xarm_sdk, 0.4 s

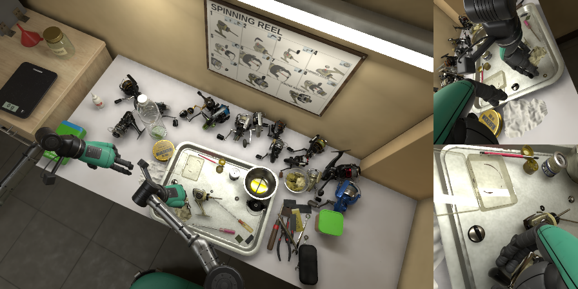R 515 140 24, -22 21 -95, 62 -73 -30, 22, tips 15 29 124, 23 66 126, 6 66 125, -10 40 66, -22 39 59. L 523 328 160, 1 0 -100, -25 97 0, 96, tips 15 11 123, 24 -104 125, 6 -105 125, -10 -40 66, -22 -39 59. Base. Camera 399 -78 1039, 34 12 -93, 35 -94 0
right.set_servo_cartesian([514.9, 140.2, 23.7, -162.6, 1.6, 40.8])
right.set_gripper_position(199)
right.move_thumb(15.2, 28.7, 124.4)
right.move_index(23.5, 66.1, 125.7)
right.move_middle(6.2, 66.1, 125.0)
right.move_ring(-9.9, 40.0, 65.6)
right.move_little(-21.6, 39.1, 59.5)
left.set_servo_cartesian([523.5, 328.3, 160.5, 179.9, 0.5, -165.4])
left.set_gripper_position(850)
left.move_thumb(15.3, 10.8, 123.5)
left.move_index(24.0, -104.3, 124.8)
left.move_middle(6.3, -104.5, 125.2)
left.move_ring(-9.8, -40.3, 66.1)
left.move_little(-21.6, -39.3, 59.3)
base.move(0.0, 0.0, 0.0)

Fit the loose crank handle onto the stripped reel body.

right.set_servo_cartesian([514.3, 140.0, 20.5, -162.6, 1.6, 40.8])
right.set_gripper_position(151)
right.move_thumb(15.1, 33.8, 124.6)
right.move_index(23.4, 60.3, 125.5)
right.move_middle(6.2, 62.3, 124.9)
right.move_ring(-9.3, 40.0, 65.7)
right.move_little(-21.3, 39.8, 59.4)
left.set_servo_cartesian([523.2, 328.5, 159.9, 180.0, 0.5, -165.4])
left.move_thumb(15.4, 10.6, 123.7)
left.move_index(24.0, -103.6, 125.1)
left.move_middle(6.3, -104.2, 125.2)
left.move_ring(-9.8, -40.3, 66.2)
left.move_little(-21.4, -39.1, 58.8)
